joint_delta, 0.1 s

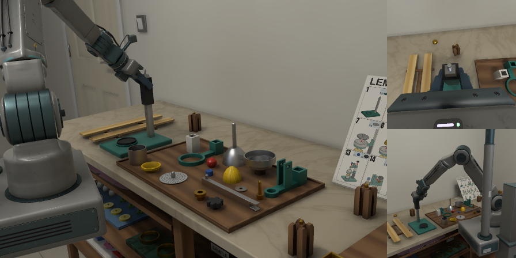R joints -89 31 -35 107 -46 19 87, 440 472 212, 68 20 -71, 28 -96 -1, 31. Torso joints 575. Camera 77 -929 486, 34 89 -30, 93 -37 -6

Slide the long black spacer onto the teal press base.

R470558457516485441557491
